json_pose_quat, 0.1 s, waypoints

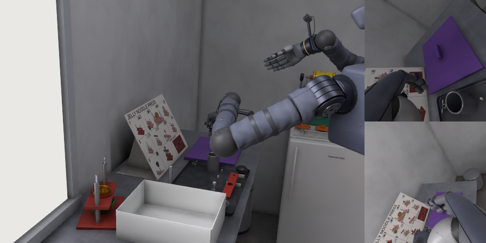R 459 109 503, 38 84 -38, 81 -50 -30, 96, tips 15 -12 123, 21 106 124, 4 106 125, -13 107 122, -28 104 102. L 566 284 161, 16 30 -94, -89 47 0, 68, tips 15 -5 124, 24 -88 125, 7 -89 125, -10 -41 66, -21 -39 60. Base. Camera -732 1150 711, 84 -46 -30, -47 -88 4
{"right": {"position": [0.459, 0.109, 0.503], "rotation": [0.374, -0.764, -0.330, -0.410], "gripper": 0.096, "thumb": [0.015, -0.012, 0.123], "index": [0.021, 0.106, 0.124], "middle": [0.004, 0.106, 0.125], "ring": [-0.013, 0.107, 0.122], "little": [-0.028, 0.104, 0.102]}, "left": {"position": [0.566, 0.284, 0.161], "rotation": [0.146, -0.510, 0.843, 0.087], "gripper": 0.068, "thumb": [0.015, -0.005, 0.124], "index": [0.024, -0.088, 0.125], "middle": [0.007, -0.089, 0.125], "ring": [-0.010, -0.041, 0.066], "little": [-0.021, -0.039, 0.060]}, "base": [0.000, 0.000, 0.000]}

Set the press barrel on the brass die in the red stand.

{"right": {"position": [0.458, 0.108, 0.504]}, "left": {"position": [0.567, 0.277, 0.135], "rotation": [0.147, -0.517, 0.839, 0.085], "little": [-0.021, -0.039, 0.059]}, "base": [0.000, 0.000, -0.001]}
